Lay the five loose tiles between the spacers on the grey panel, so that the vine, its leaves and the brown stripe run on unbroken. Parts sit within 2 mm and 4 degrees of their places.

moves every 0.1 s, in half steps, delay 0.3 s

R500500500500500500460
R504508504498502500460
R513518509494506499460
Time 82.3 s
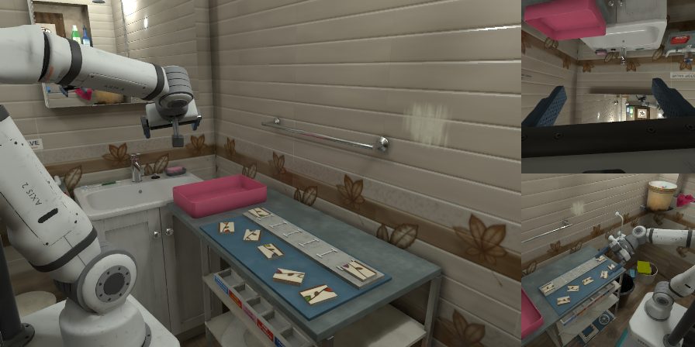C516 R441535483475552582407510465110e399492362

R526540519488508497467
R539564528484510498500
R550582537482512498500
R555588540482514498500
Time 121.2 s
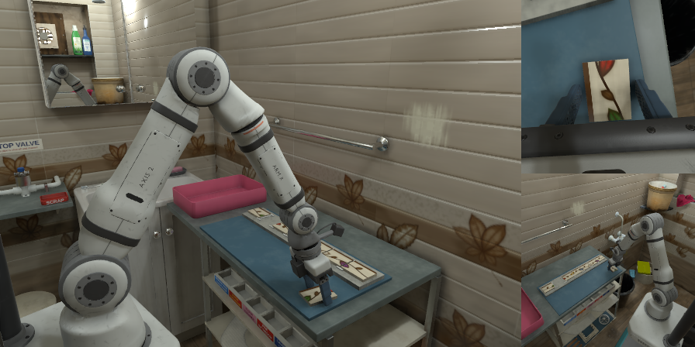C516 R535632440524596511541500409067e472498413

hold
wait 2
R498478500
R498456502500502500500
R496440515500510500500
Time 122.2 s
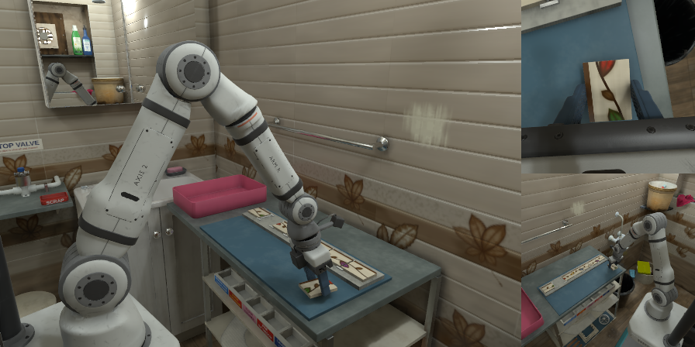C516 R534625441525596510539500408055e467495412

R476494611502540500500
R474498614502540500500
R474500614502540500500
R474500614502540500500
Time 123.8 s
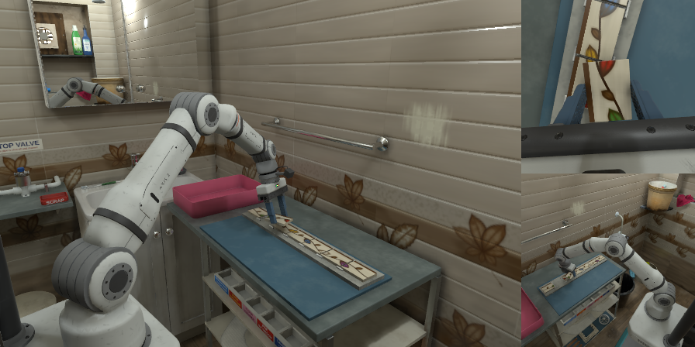C516 R514619529520596482435499424055e462527467

R492516539502522500500
R496506519502512500500
hold
hold
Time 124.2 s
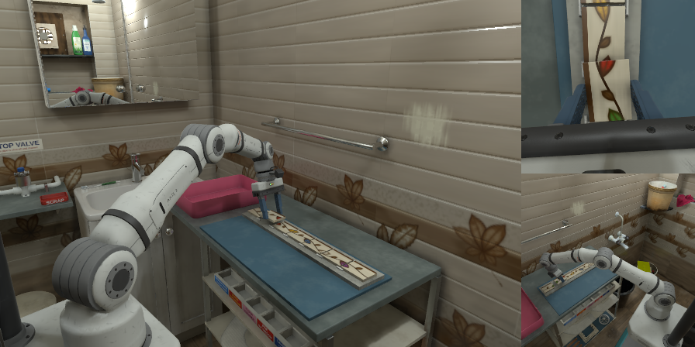C516 R510625545515596477419499442055e463546477

R500496498500500500500
hold
hold
R500504500
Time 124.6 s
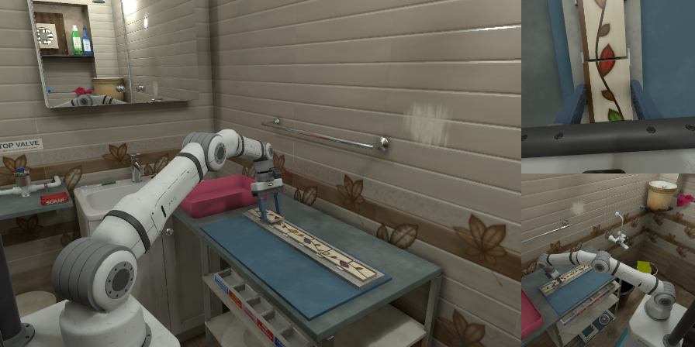C516 R510625547514596477417499445055e463547478

R502510500
R502516500
R500516500
R500516500
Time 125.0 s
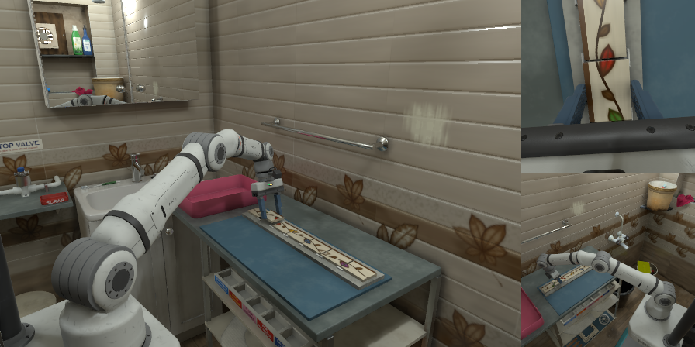C516 R510626547514596477417499445055e464547478

R500512500
R500506500
hold
R500502500
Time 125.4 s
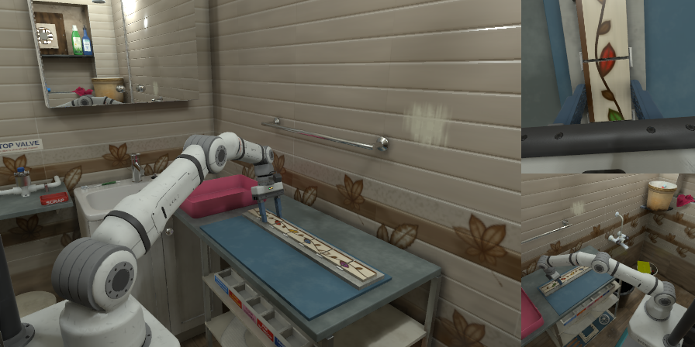C516 R510629547514596477417499445055e464549478

hold
R500502500500500500513
hold
hold
hold
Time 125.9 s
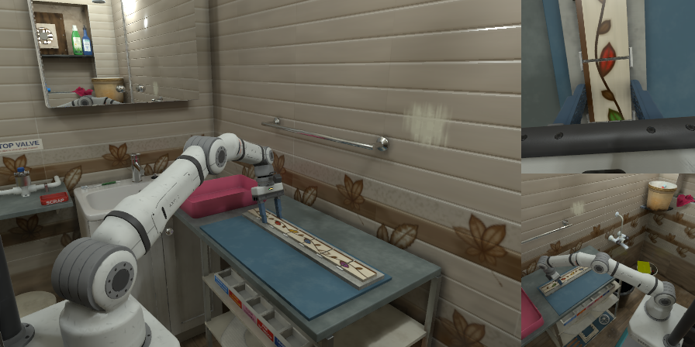C516 R510629547514596476417499445055e464549479

hold
R498490498
R498478498
R491456493
R482442486500500498540
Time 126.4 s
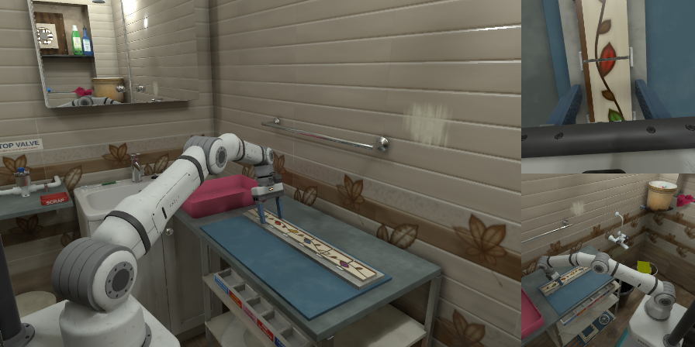C516 R510630547514596476417499445068e464549479

R469430477500500498540
R460428470500500500540
R456428467500500502539
R458430464
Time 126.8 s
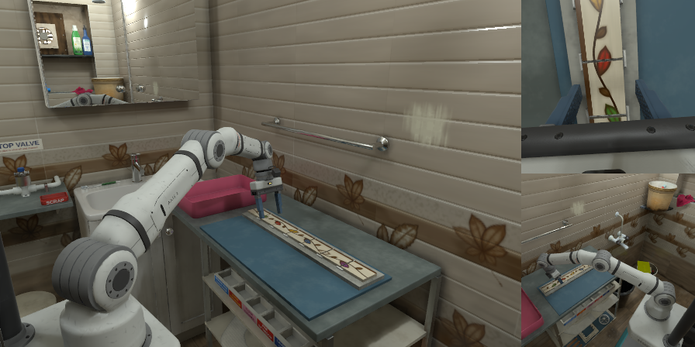C516 R508621545515596476417500445068e461539475

R460438466
R465452472
R474468481
R485480488
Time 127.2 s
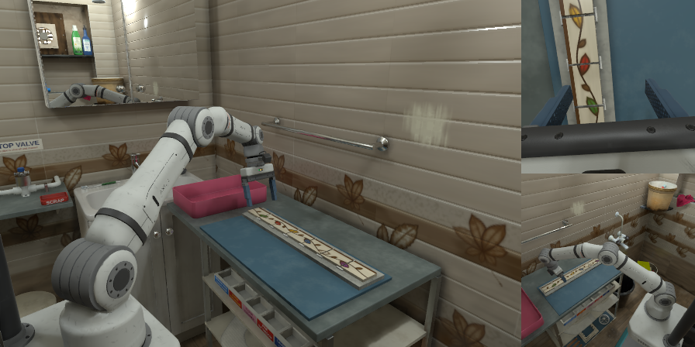C516 R499606538515596477417499445102e455524468

R493490495
hold
hold
hold
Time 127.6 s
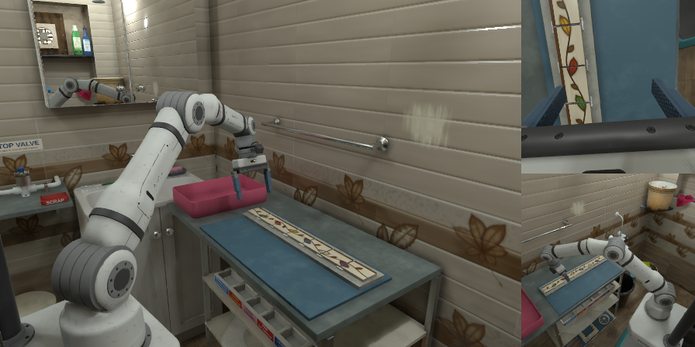C516 R495600534515596477417499445109e452519464

hold
hold
hold
hold
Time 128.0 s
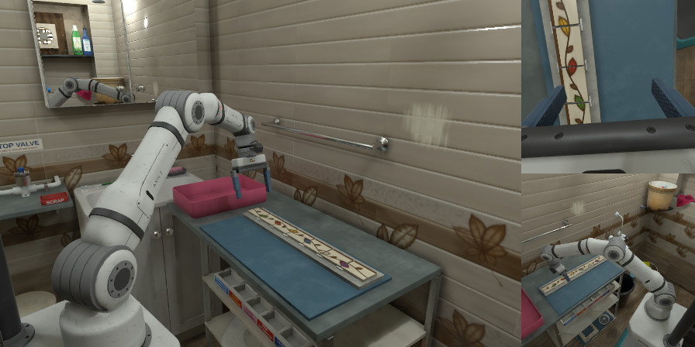C516 R495600534514596476417499445109e453519464

hold
hold
hold
hold
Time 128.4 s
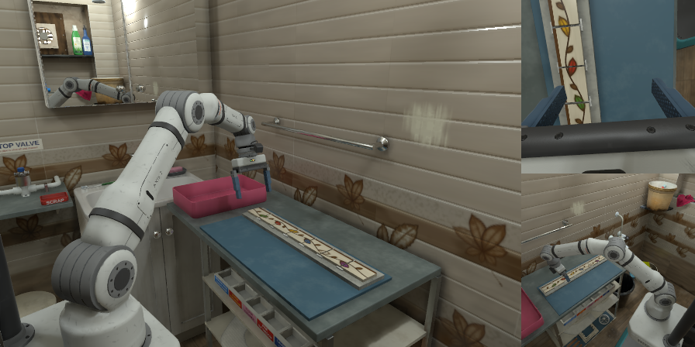C516 R495600534514596476417499445109e453519464

done
